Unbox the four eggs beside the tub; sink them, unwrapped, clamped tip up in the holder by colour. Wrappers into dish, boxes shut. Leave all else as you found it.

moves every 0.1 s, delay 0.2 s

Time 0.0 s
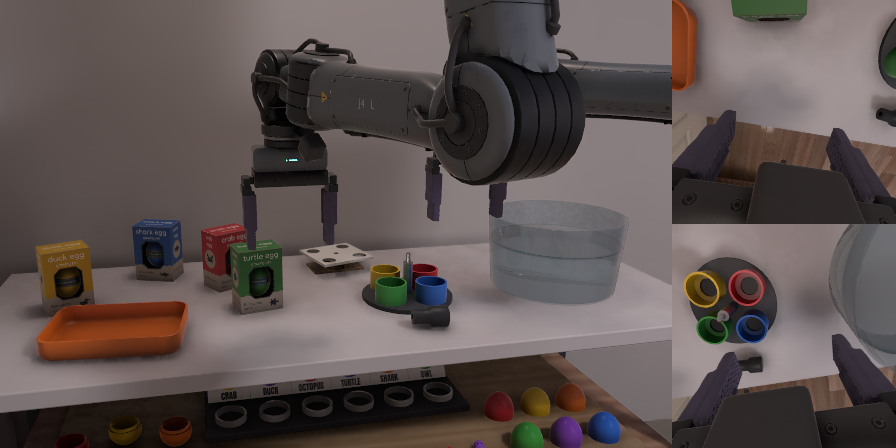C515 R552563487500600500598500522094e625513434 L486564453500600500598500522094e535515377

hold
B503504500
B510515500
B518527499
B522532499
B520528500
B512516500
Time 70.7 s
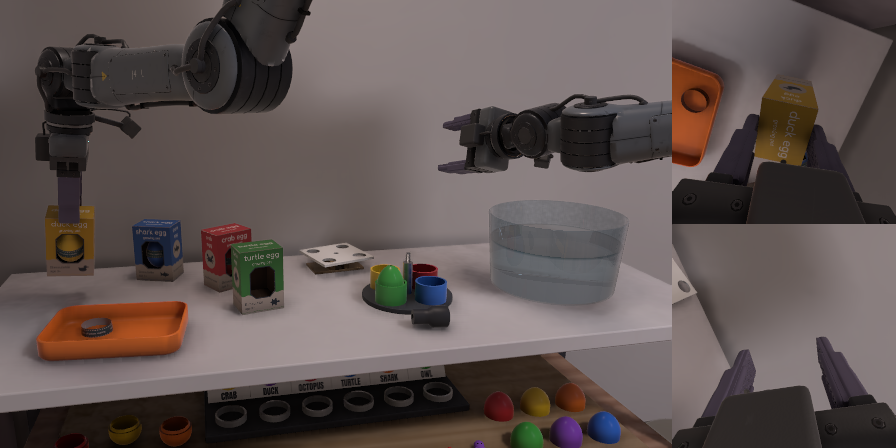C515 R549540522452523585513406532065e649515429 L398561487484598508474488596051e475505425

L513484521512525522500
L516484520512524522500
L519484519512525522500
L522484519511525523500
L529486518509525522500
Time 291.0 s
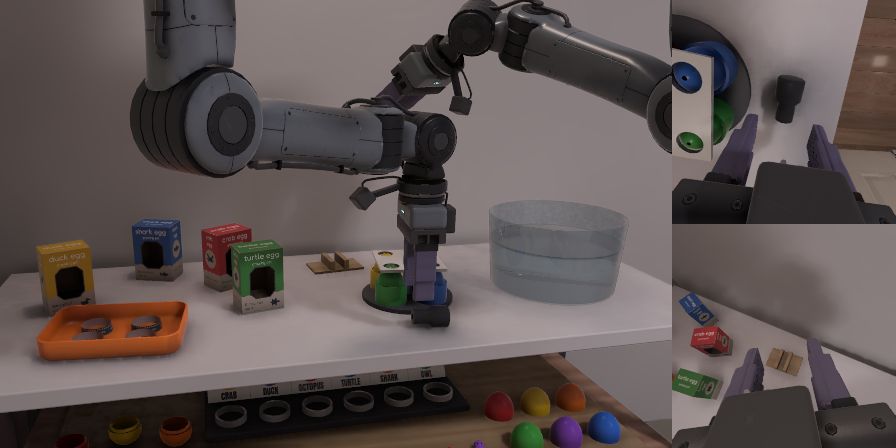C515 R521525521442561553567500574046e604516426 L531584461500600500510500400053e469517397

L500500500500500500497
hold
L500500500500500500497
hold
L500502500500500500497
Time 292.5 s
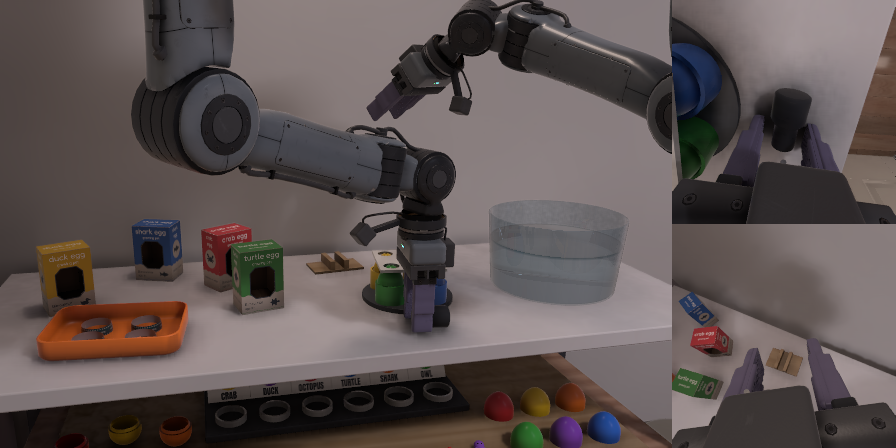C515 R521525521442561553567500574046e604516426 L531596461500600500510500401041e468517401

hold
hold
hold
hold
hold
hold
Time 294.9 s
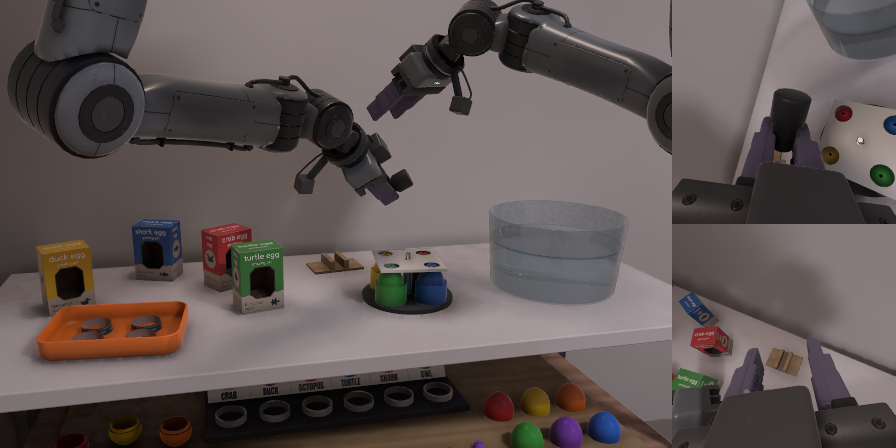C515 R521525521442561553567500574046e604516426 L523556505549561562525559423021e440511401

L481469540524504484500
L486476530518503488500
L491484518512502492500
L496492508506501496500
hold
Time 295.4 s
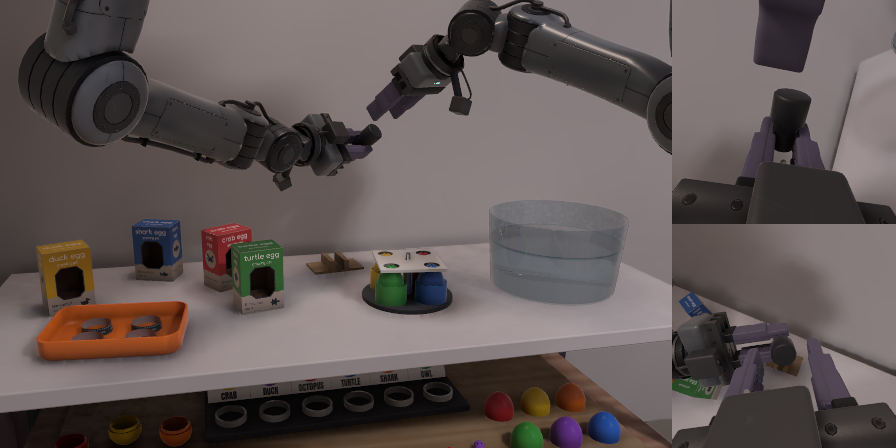C515 R521525521442561553567500574046e604516426 L513539529566509575542578453021e439510411

L500500501
hold
R499501501 L500500500
R495506504
R490510507499499501500
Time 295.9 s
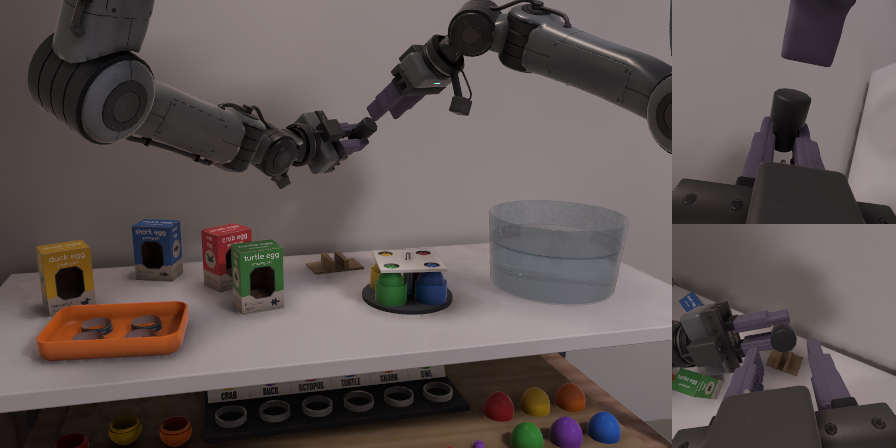C515 R521525521442561553567500574046e604516426 L512536532567500574545579459021e440510413

R487512510499498501500
R487513511
R488512509
R490510507
R495506505
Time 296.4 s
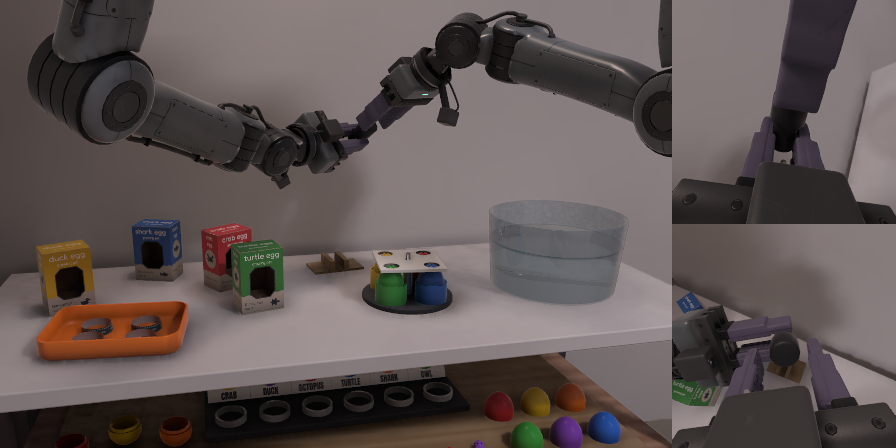C515 R516530525440561551566501575046e601517429 L512536532567500574545579459021e440510413

hold
hold
R500500500500500500460
R500500500500500500460
R500500500500500500460
hold
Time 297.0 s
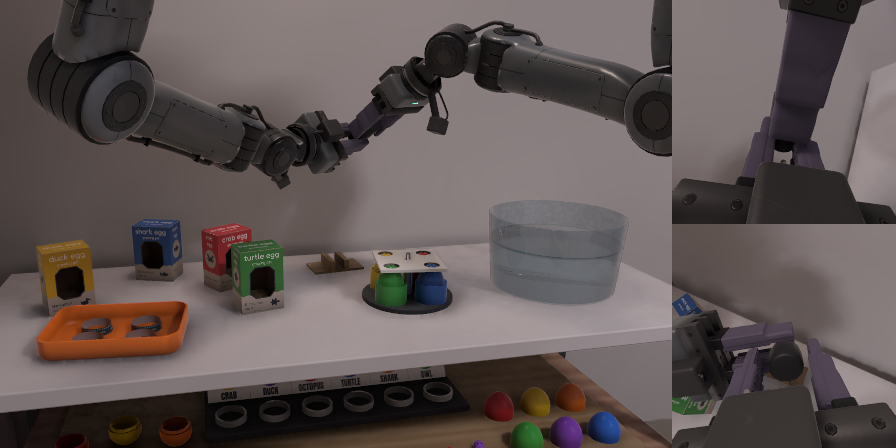C515 R513533527440561551566501575046e600517431 L512536532567500574545579459021e440510413

hold
R500500499500500500469
hold
hold
hold
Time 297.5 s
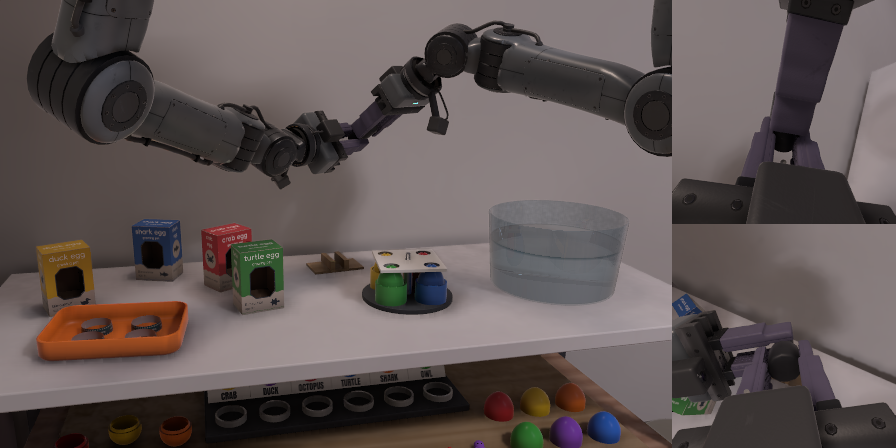C515 R513533527440561552566501575030e600517431 L512536532567500574545579459021e440510413

hold
hold
hold
L500500501500500500517
hold
hold
hold
R500499500
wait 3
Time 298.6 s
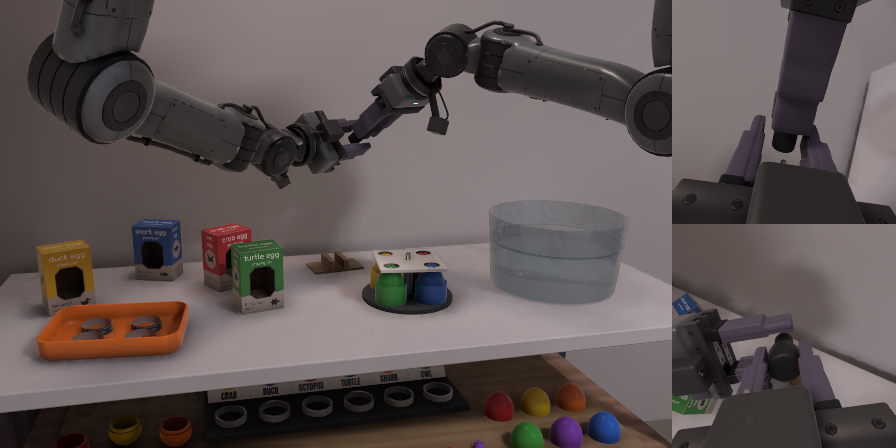C515 R513533527440562552566501575030e600517431 L512536532567500574545579459038e440510413

L497500496
L493500491
L487500486
L484500483
L486500485
L491500489
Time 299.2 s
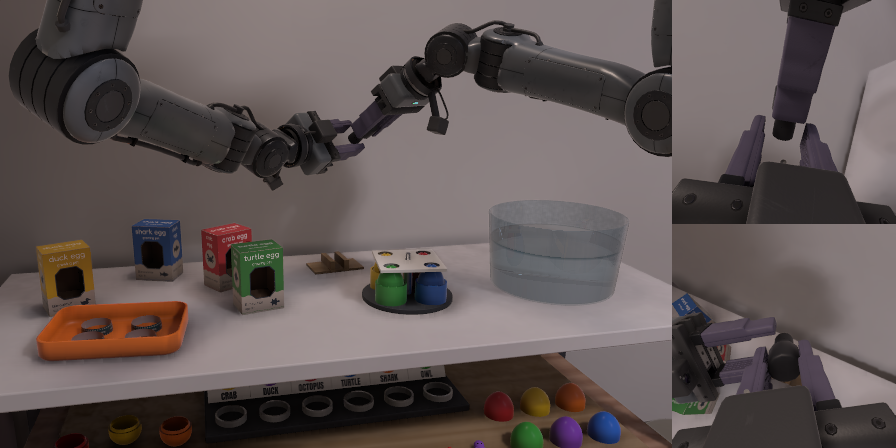C515 R513533527440561552566501575030e600517431 L508536528567500574545579459038e437509409

L495500495
hold
L500500501
hold
hold
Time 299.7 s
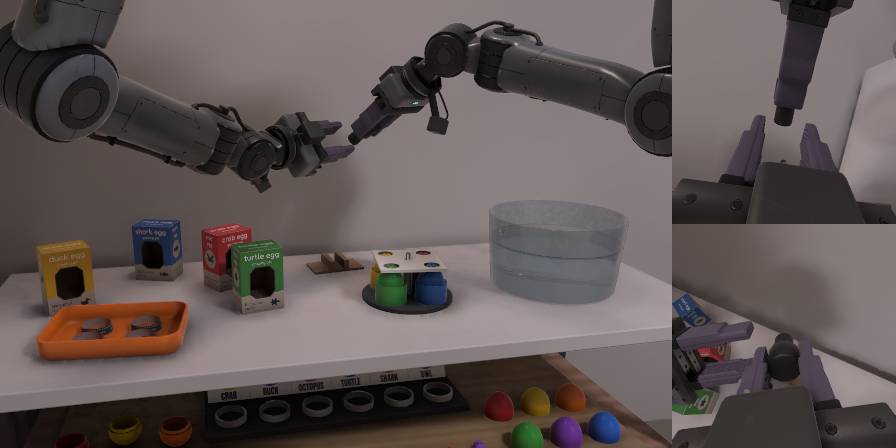C515 R513533527440561552566501575030e600517431 L504536524567500574545579459038e433508404

hold
B498501500
B489505500
B476511500
B464517500
B454522500
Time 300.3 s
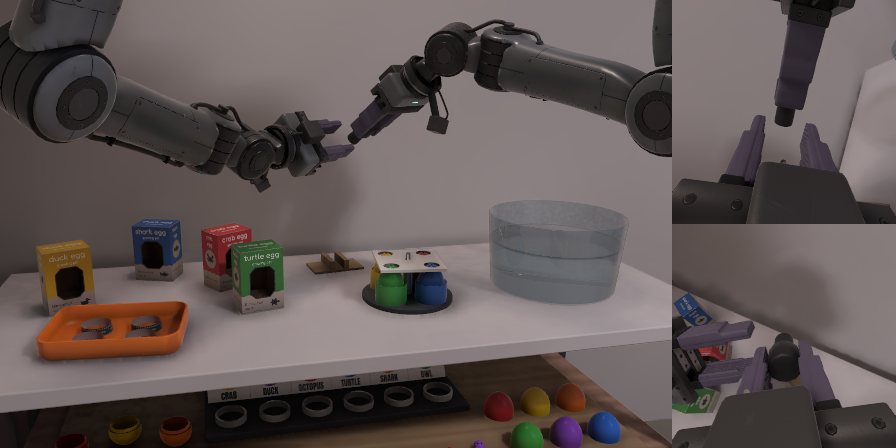C515 R512533524440561552566501575030e599517429 L504536522567500574545579459038e433508403

B448524500
B445525500
B446525500
B449524500
B456521500
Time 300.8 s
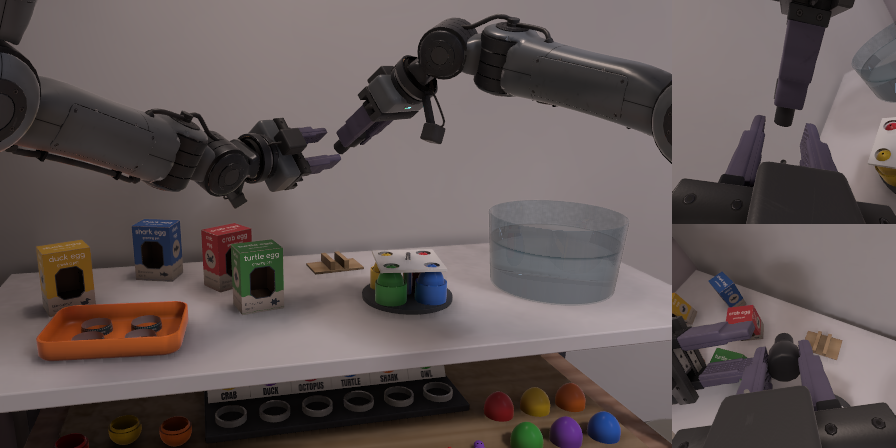C515 R507533498440561552566501575030e593517402 L498536495567500574545579459038e427508376

B465516500
B476511500
B489505500
hold
hold
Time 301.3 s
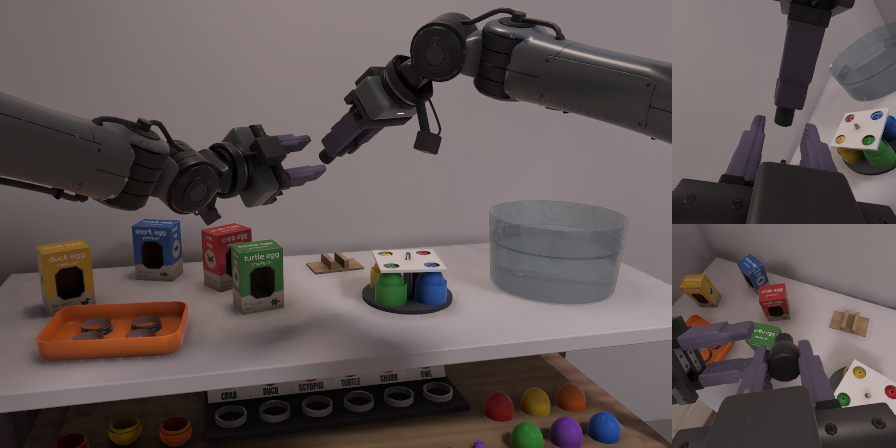C515 R501533474440562552566501575030e588517378 L493536471567500574545579458038e422508352

hold
hold
hold
hold
R502501501505498499500 L501506500495499498522
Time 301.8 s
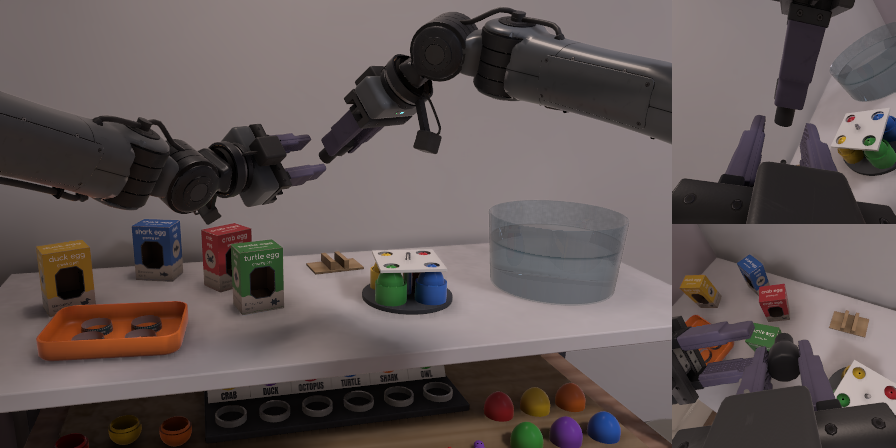C515 R501533474440561552566501575030e588517378 L493536471567500574545579459038e422508351

R503502503511496498500 L502513501490499496500
R506504504518493495500 L504521501483498493500
R507505506525491492500 L506527502478497491500
R510506506528491488500 L510532501475497491500
R511507506528493484500 L514533501474497492500
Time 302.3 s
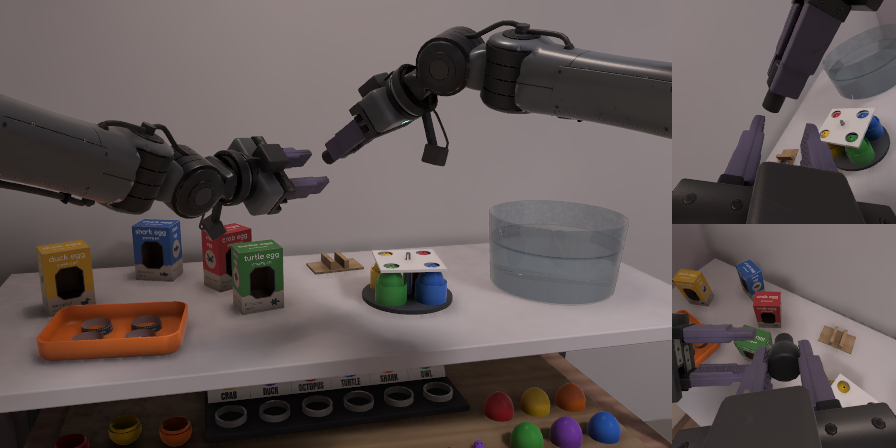C515 R503534475439553559559482578030e595516377 L494543471566509575552566446047e424509351

R510508507526495479500 L517533502473496494500
R510509507523497475500 L521535502473495495500
R511509507518498472500 L524537501473493497500
R511510507514498470500 L526538502473492499500
R511511508509497468500 L528539505476491502500
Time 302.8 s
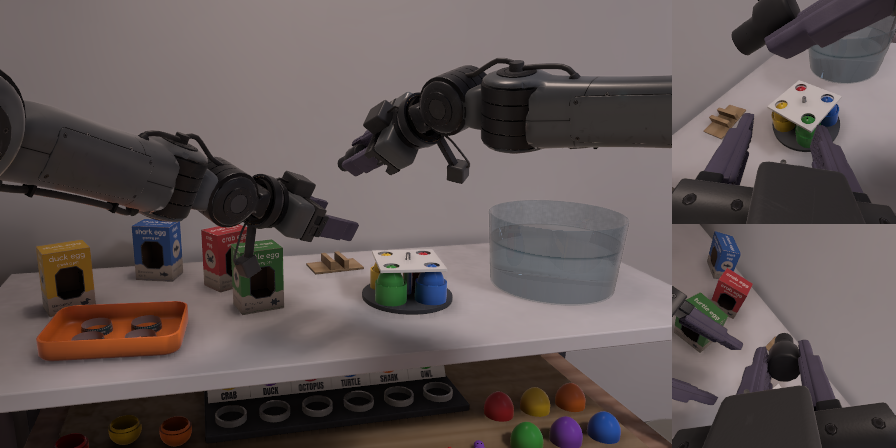C515 R508538478447542573537433565030e604514377 L502560472564534570563529428060e433512356

R512512508503496466500 L527538508479491504500
R512513506496495467500e489499524 L522529507485493503500
R512513506491494468500e488497528 L514519505491495503500
R511514505486492470500 L505510501
R512513504483491472500 L502503501
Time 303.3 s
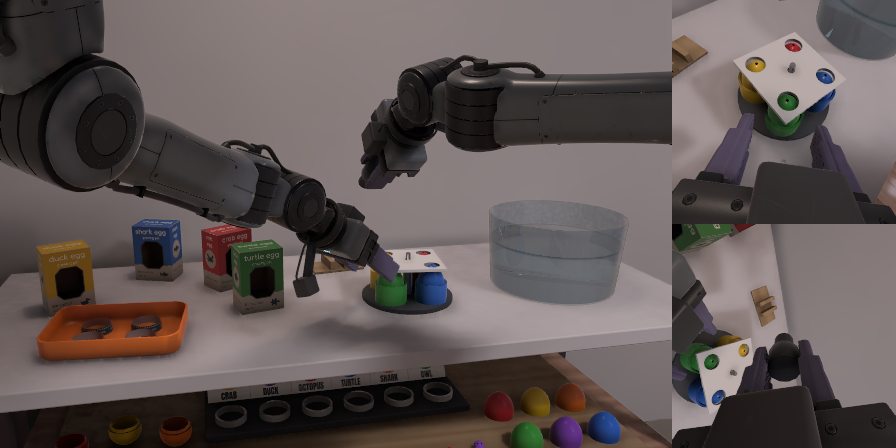C515 R515544482471558576485419556030e601513387 L516579475553561559574501433060e450513367

R513512503481489474500 L500500501500500500500
R513511503481487476500
R513511503480483478500
R513511504480480481500
R512512506481477485500
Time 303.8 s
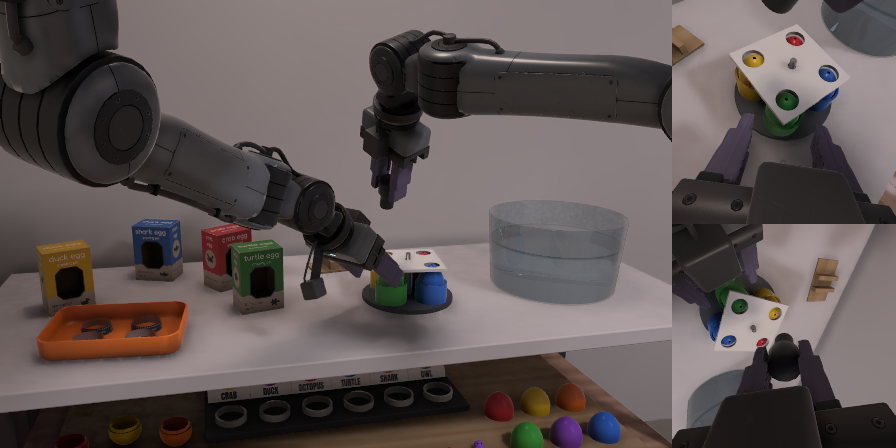C515 R522552485499588547435464567030e592511399 L518582476550564558576500434060e453513369

R512514507481475488500
R511515507482473493500
R510516508483472497500
R508518507486474501500
R505518506488478504500 L500500500
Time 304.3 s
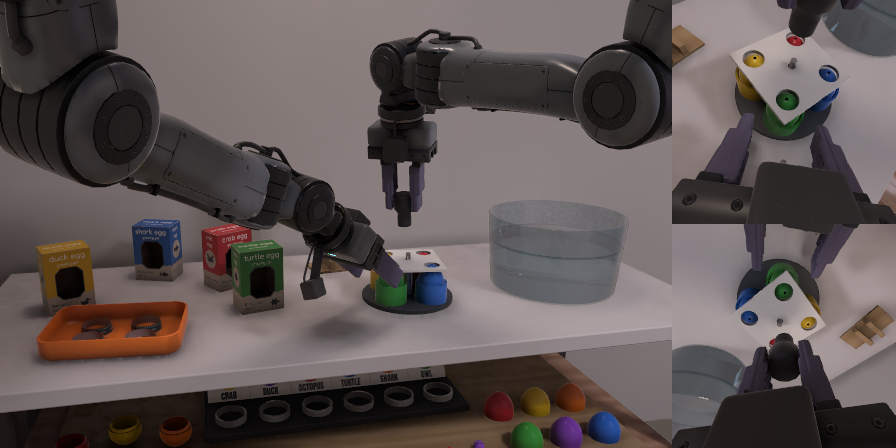C515 R528560488506599515406501533030e574511403 L518582476550564558576500434060e453513369

R503517504492485503500
R501515502497492502500
R501509501
hold
R500500501500500500500
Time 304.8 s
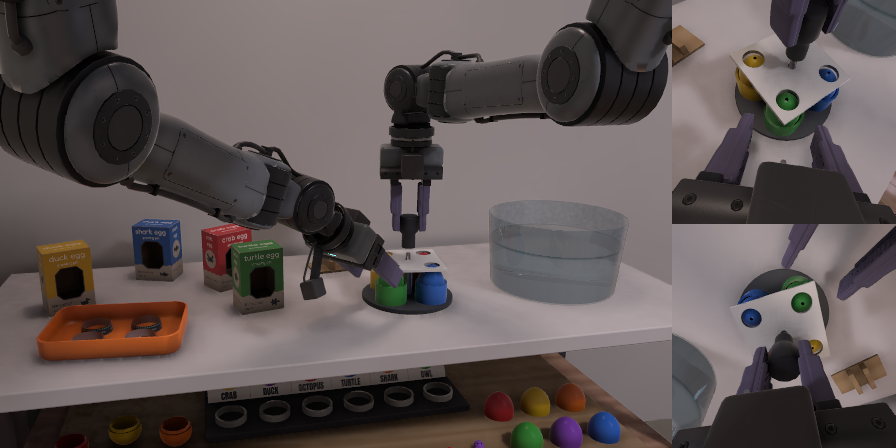C515 R530569490500600500400500504030e566507409 L518582476550564558575500434060e453513369

hold
hold
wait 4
L500500501
R500500501
hold
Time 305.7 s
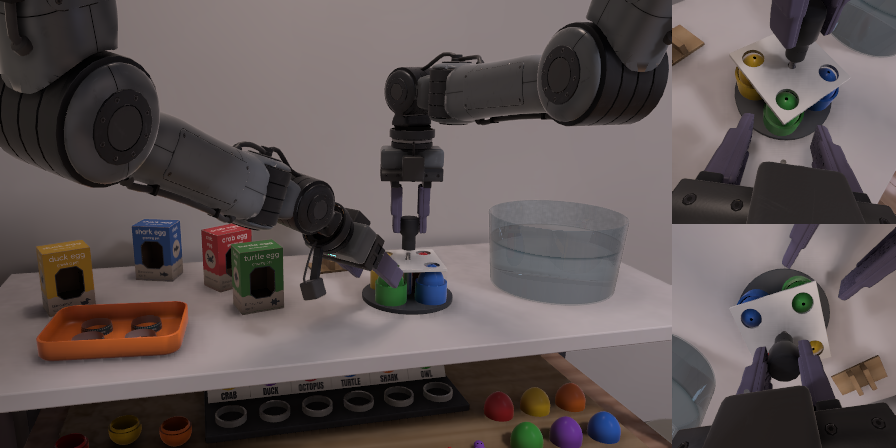C515 R530569491500600500400500504030e566507409 L518582476550564558575500434060e453513369

hold
hold
R500502499
R500505498
R500506498
R500505500
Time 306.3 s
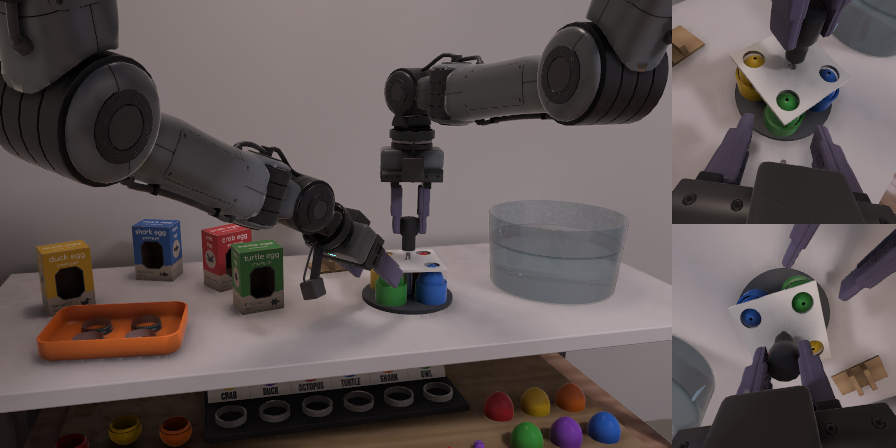C515 R530570491500600500400500504030e566507409 L518582476550564558575500434060e453513369

R500503500
R500501500
hold
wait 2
R500502500 L504506505
R500503500 L509512510
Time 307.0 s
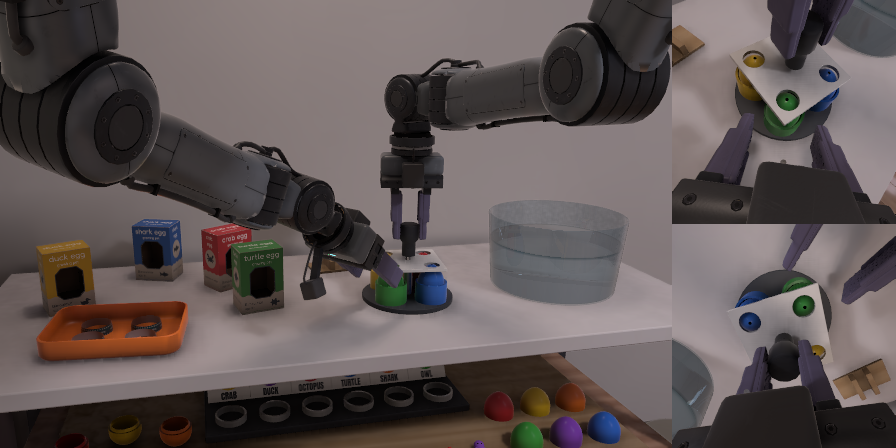C515 R530572490500600500400500504030e567507409 L518582476550564558575500434060e453513369

R500504500 L512514514
R500503500 L512515513500500500492
L511514512
L508511509
L504506505
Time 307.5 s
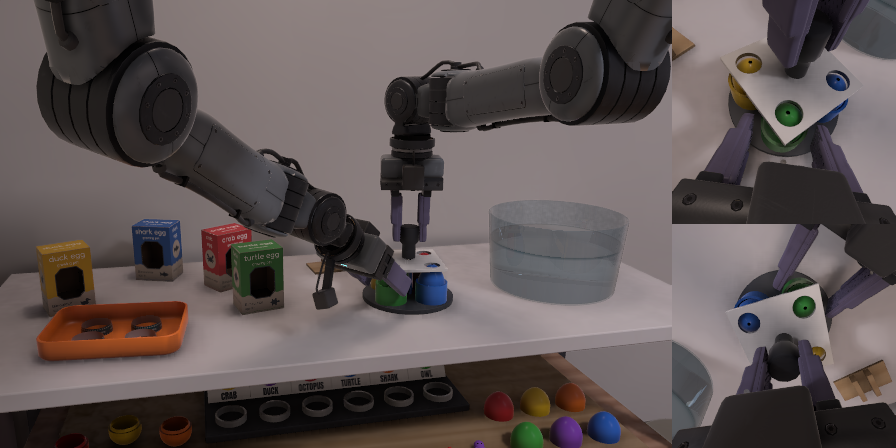C515 R531573490500600500400500504030e567507409 L522588481551564558575500434060e460510378

hold
hold
L500500500500500500492
R499503500
L500500500500500500492
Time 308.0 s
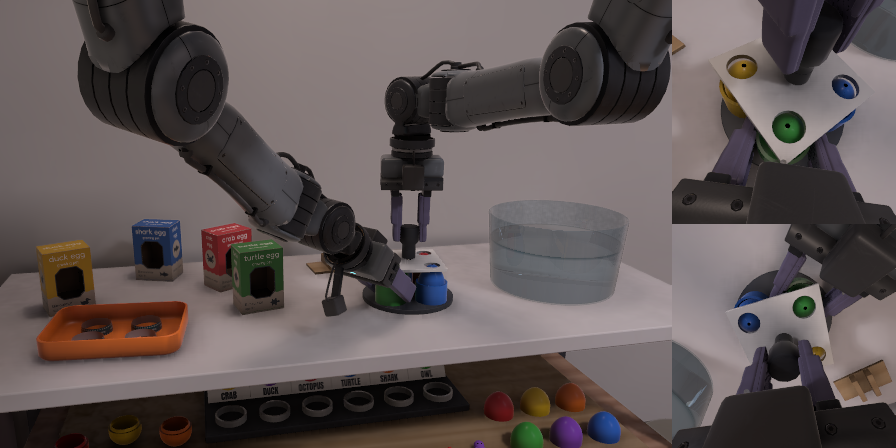C515 R531573490500600500400500504030e567507409 L524591484550564558575500434052e464507383

hold
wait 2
R499503500500520500500
R499503500500540500500
R499503500500547500500
R499503500500547500500
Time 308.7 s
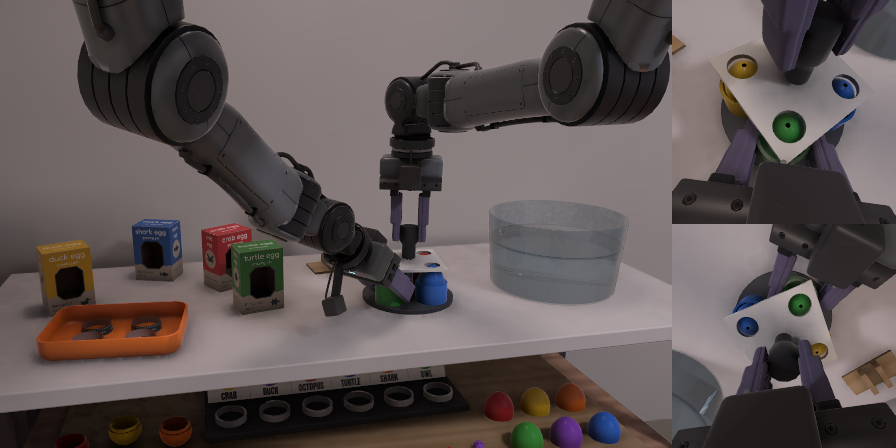C515 R531573490500600500401500515030e567507409 L524591484550564558575500434049e464507383

R499503500500548500500
R499503500500548500500
R499503500500548500500e490499499
R499503500500548500500
R499503500500548501500
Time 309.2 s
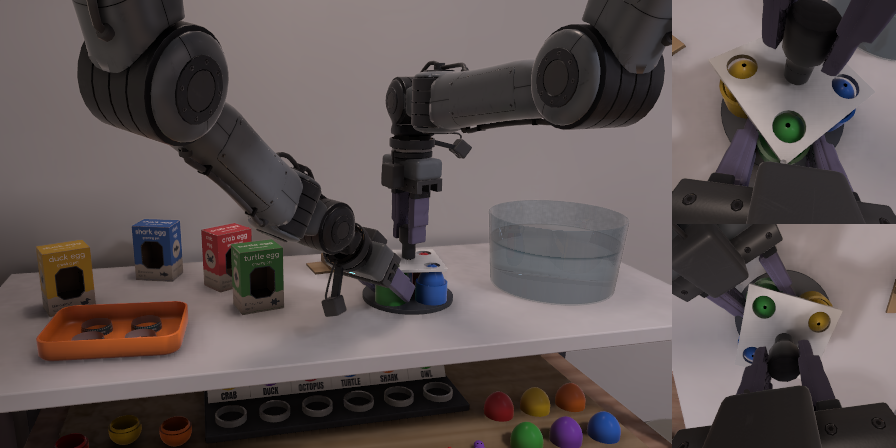C515 R531573491500600500457500590030e564508407 L524591484550564558575500434049e464507384

R499503500500547501500
R499503500500547501500
R499503500500548501500
R499503500500548501500e484492506
R499503500500544501500
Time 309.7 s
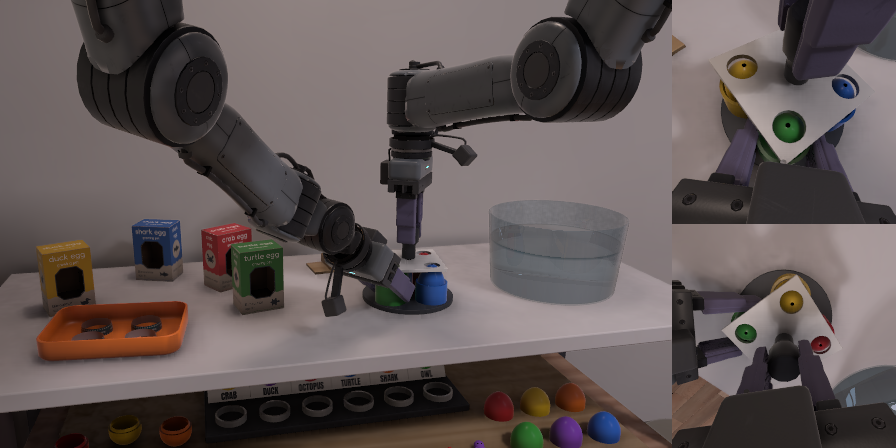C515 R531573491500600500543500590030e559506408 L524591484551564558575500434048e464507383

R499503500500528501500
hold
R499503500500502501500
hold
R499503500500500500510
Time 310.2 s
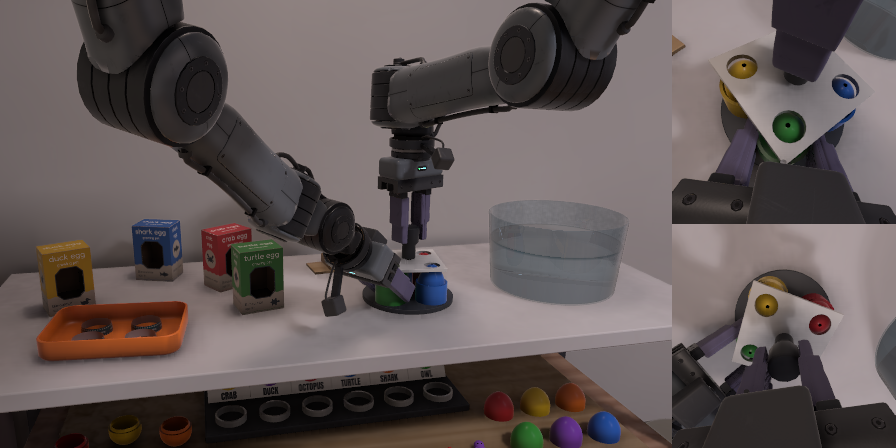C515 R531573491500600500582500557030e554503410 L524591484550564558575500434049e464507383

hold
hold
hold
hold
hold
R500499500500497501500
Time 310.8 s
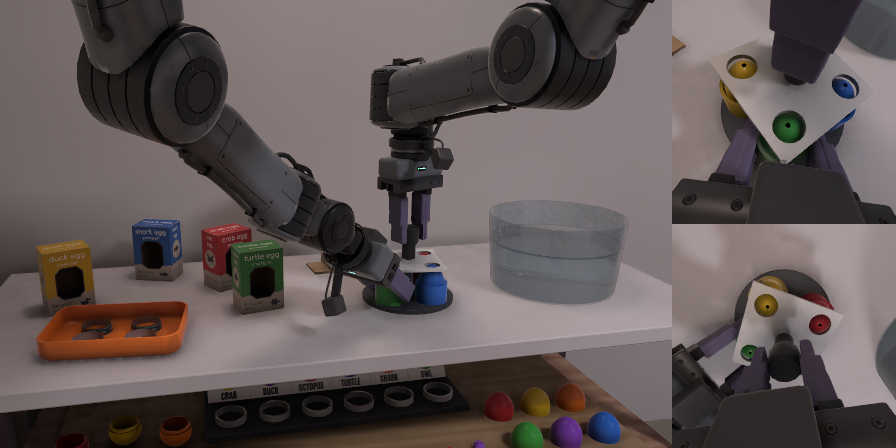C515 R531573491501600500582500557040e554503411 L524591484550564558575500434048e464507383

R500499500500480501500
R500500500500461500500
R501501499501453500500
R500500499500452500500
R500500500500452500500
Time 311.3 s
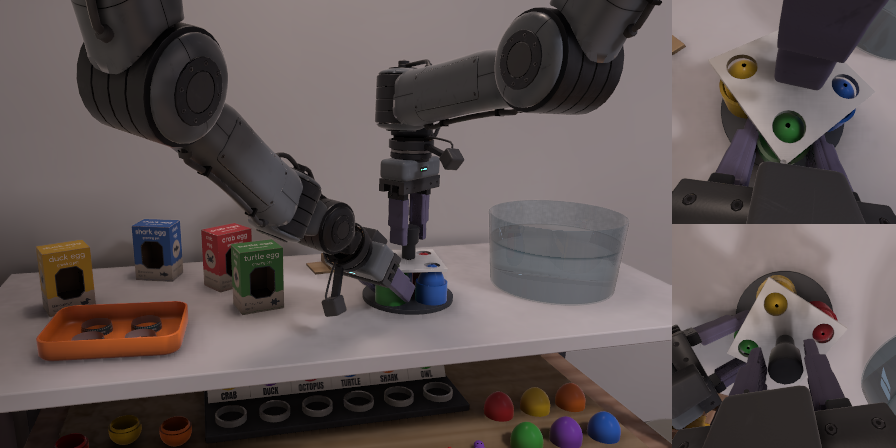C515 R530573491500600500561500579040e557505409 L524591484550564558575500434048e464507383

R500500501500451501500
R501501499500452501500
R500500500500452500500
R500500500500452500500
R500500501500452501500
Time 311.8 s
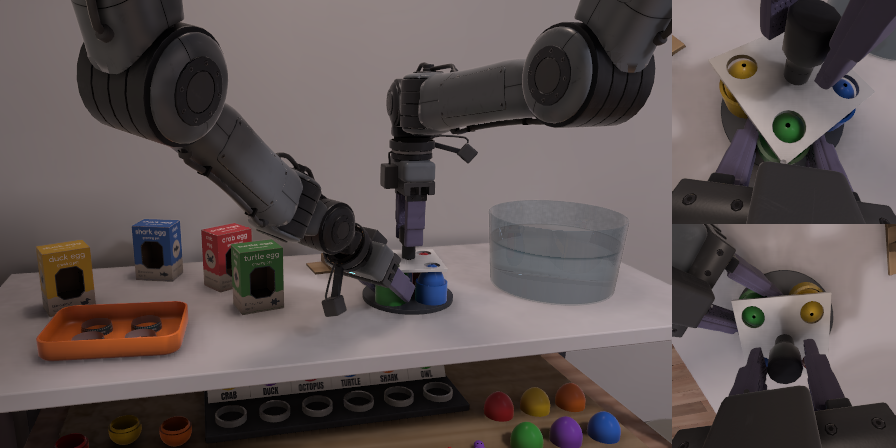C515 R530573490500600500474500597040e563507407 L524591484550564558575500434048e464507383

R500500500500452501500
R500500500500452500500
R500500500500452500500e503499503
R500500501500452501500
R499500500500452501500
